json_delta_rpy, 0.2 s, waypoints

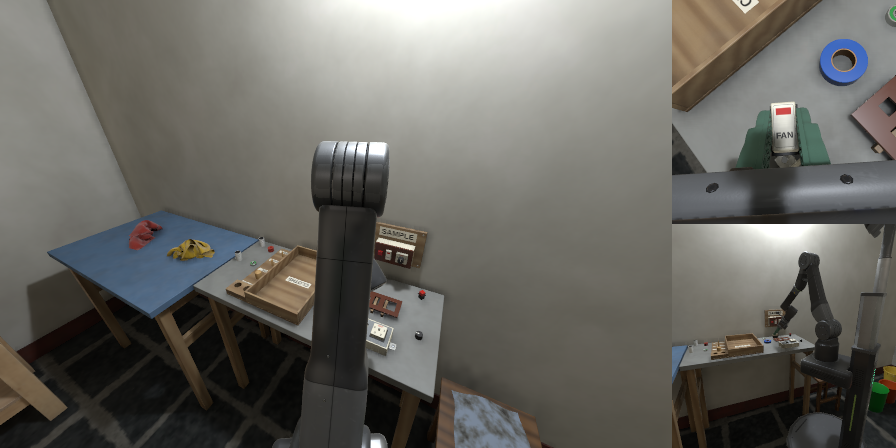R 527 -53 114, 52 28 -81, 43 -90 -4, 21. Base. Camera -77 -4 720, 88 -4 -47, -4 -100 0

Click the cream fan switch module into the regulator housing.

{"arm": {"position": {"x": -21.4, "y": -19.6, "z": -0.1}, "rotation": {"roll": -1.1, "pitch": -0.9, "yaw": -17.5}, "grip": 0.09}, "base": {"forward": 0.3, "left": 0.3, "turn_left": 0.0}}
